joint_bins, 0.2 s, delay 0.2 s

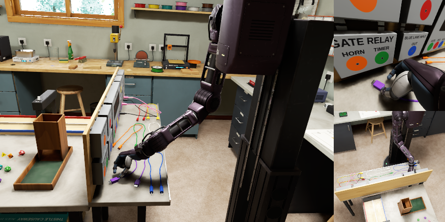R joints 2 0 -30 65 -52 -38 124, 452 -30 27, 43 38 -82, 67 -74 0, 14, tips 13 21 104, 12 58 105, 6 37 59, -8 34 53, -18 33 49. Torso joints 872. Base. Camera 363 760 611, -10 -92 -38, -99 8 6

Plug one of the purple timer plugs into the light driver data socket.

128 127 128 127 127 128 129 46 128 128 128 128 128 128 128 128 129 128 128 128 128 128 128 128 128 128 128
